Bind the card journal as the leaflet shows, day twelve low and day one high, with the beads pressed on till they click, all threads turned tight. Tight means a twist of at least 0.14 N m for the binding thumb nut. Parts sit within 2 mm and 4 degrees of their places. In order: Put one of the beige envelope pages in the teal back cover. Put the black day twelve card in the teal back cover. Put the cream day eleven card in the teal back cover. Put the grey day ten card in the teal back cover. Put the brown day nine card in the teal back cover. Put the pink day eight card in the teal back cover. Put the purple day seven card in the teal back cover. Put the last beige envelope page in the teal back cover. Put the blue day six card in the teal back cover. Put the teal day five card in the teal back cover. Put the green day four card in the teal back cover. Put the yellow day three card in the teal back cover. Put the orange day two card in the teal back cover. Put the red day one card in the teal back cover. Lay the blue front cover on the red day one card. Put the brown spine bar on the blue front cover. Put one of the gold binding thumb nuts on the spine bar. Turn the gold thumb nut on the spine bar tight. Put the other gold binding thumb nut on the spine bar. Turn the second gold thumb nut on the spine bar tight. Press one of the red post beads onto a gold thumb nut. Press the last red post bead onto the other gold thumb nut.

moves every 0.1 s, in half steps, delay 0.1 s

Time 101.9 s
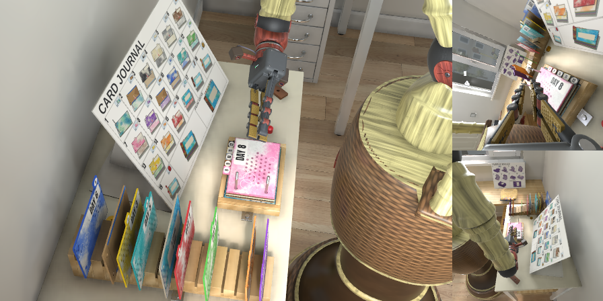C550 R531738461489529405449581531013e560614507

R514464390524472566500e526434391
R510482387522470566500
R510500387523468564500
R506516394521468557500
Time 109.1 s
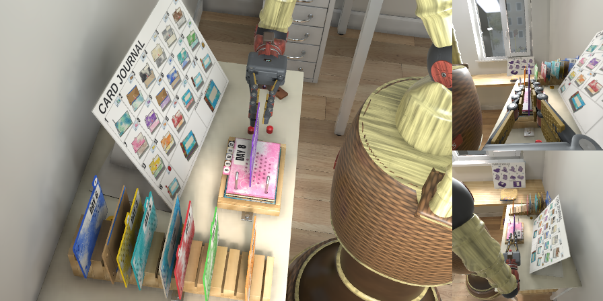C550 R531743480487499401401500513011e558642528

hold
hold
hold
hold
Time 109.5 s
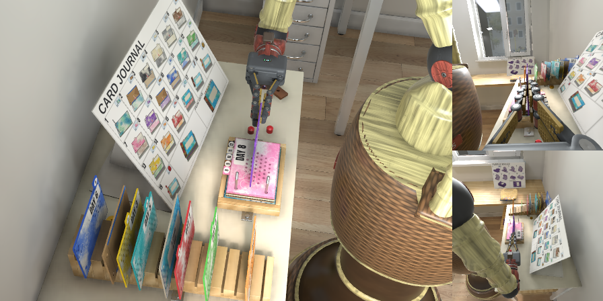C550 R531743480487499401401500513002e558643528

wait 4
R501496496
hold
hold
R500498498
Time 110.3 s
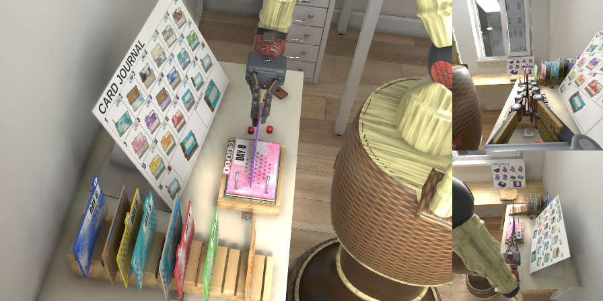C550 R530743479487499401401500513002e558642527

hold
R500496498500500498500
R500490498499500487500
R500482500499500471500
R498480500499500448500
R498482500498502427500
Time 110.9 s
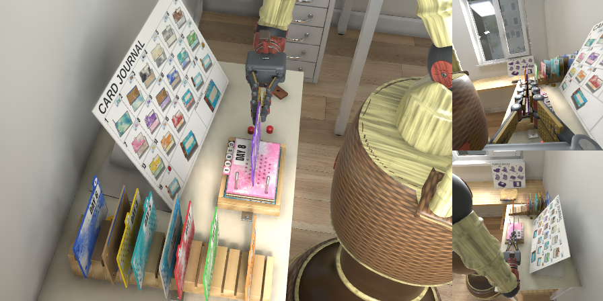C550 R530740479487502401403520513002e558639527

R497486497497504415500
R496486499497506408500
R496486499497506408500
R496486499499508409500
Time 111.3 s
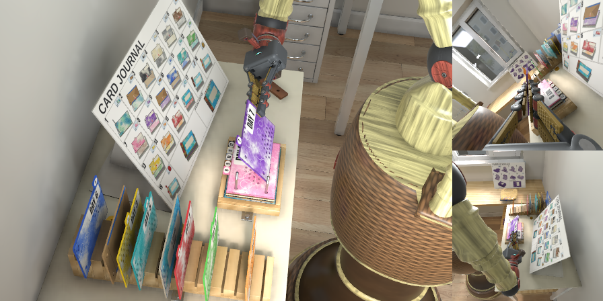C550 R529738479487508401435575515002e559632525

R497486497498510411500
R497488497497510415500
R497492489497508431500
R496498483498506450500
